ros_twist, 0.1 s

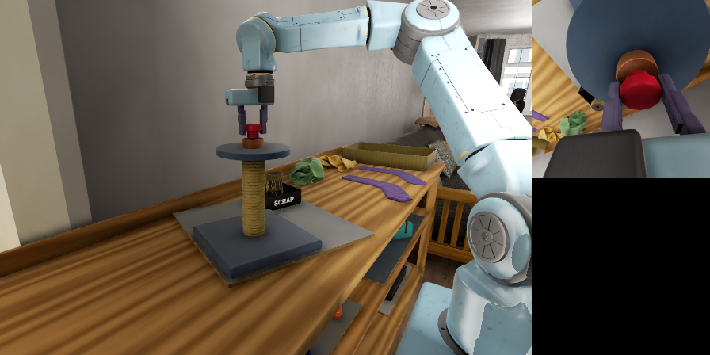R 549 -47 293, 0 -1 -100, 49 87 -1, 38. Camera 127 489 361, 58 -77 -26, -80 -60 0

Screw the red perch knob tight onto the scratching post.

twist: {linear: {x: -0.029, y: 0.025, z: 0.000}, angular: {x: 0.00, y: 0.00, z: -1.97}}
gripper: {position: 0.031}
